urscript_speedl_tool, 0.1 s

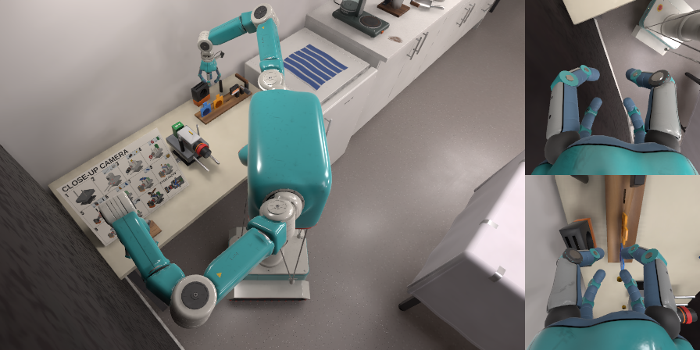R -212 1085 1291, 0 100 -1, 1 -1 -100, 36, tips 0 -25 123, 25 0 123, 0 25 123, -24 0 123. L -320 933 374, 0 100 0, 28 0 96, 53, tips 0 33 123, 33 0 123, 0 -33 123, -33 0 123. Base. Camera 2064, 4 83 56, 100 -4 0

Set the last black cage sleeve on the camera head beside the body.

speedl(in_tool([0.060, -0.221, 0.057, 0.00, 0.00, 0.00]), a=5) # right
rq_move(182) # right
set_thumb([0.000, 0.000, 0.000]) # right
set_index([0.000, 0.000, 0.000]) # right
set_middle([0.000, 0.000, 0.000]) # right
set_ring([0.000, 0.000, 0.000]) # right
speedl(in_tool([0.000, 0.000, 0.000, 0.00, 0.00, 0.00]), a=5) # left
rq_move(148) # left
set_thumb([0.000, 0.000, 0.000]) # left
set_index([0.000, 0.000, 0.000]) # left
set_middle([0.000, 0.000, 0.000]) # left
set_ring([0.000, 0.000, 0.000]) # left
set_base([0.000, 0.000, 0.00])
